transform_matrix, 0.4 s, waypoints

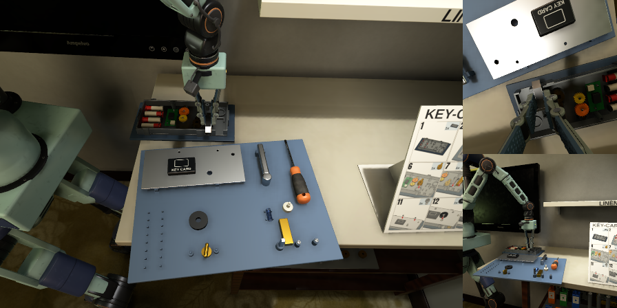R 375 274 74, 1 1 -100, -99 -15 -1, 15. Base. Camera 506 -229 613, -7 59 -81, 99 16 3
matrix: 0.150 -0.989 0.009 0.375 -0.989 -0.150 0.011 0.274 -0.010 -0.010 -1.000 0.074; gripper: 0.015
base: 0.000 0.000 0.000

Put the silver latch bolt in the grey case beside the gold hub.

matrix: 0.150 -0.989 0.008 0.373 -0.989 -0.150 0.011 0.277 -0.009 -0.010 -1.000 0.069; gripper: 0.009
